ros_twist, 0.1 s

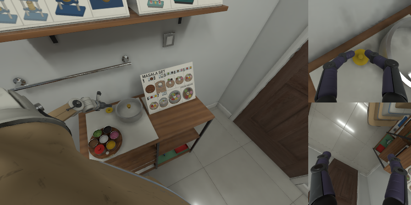R 303 -397 468, 0 0 -100, 0 100 0, 126, tips 0 -74 146, 0 74 147. L 357 641 77, 56 29 -78, 46 -89 0, 21, tips 0 19 146, 0 -19 146. Base. Head 33 49. Camera 79 44 757, 55 36 -76, 55 -84 0

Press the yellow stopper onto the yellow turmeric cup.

right_twist: {linear: {x: 0.000, y: 0.000, z: 0.000}, angular: {x: 0.00, y: 0.00, z: 0.00}}
right_gripper: {position: 0.126}
right_thumb: {thumb_x: 0.000, thumb_y: 0.000, thumb_z: 0.000}
right_index: {index_x: 0.000, index_y: 0.000, index_z: 0.000}
left_twist: {linear: {x: 0.000, y: -0.003, z: -0.004}, angular: {x: 0.00, y: 0.00, z: 0.00}}
left_gripper: {position: 0.021}
left_thumb: {thumb_x: 0.000, thumb_y: 0.000, thumb_z: 0.000}
left_index: {index_x: 0.000, index_y: 0.000, index_z: 0.000}
cmd_vel: {linear: {x: 0.000, y: 0.000}, angular: {z: 0.00}}
head: {pan: 0.00, tilt: 0.00}
